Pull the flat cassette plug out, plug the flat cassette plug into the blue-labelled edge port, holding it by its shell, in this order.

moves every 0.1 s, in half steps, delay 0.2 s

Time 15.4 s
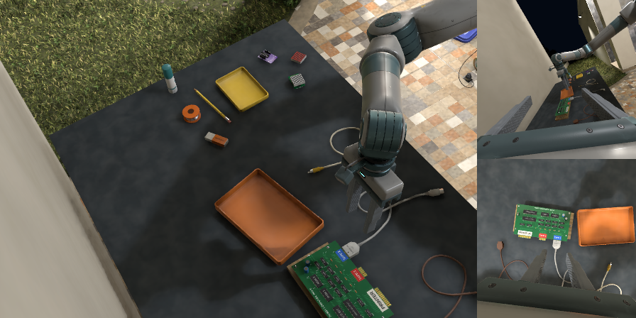C553 R529797423487599492451500587050e556752509 L614751343423507564561537570128e713803343

done
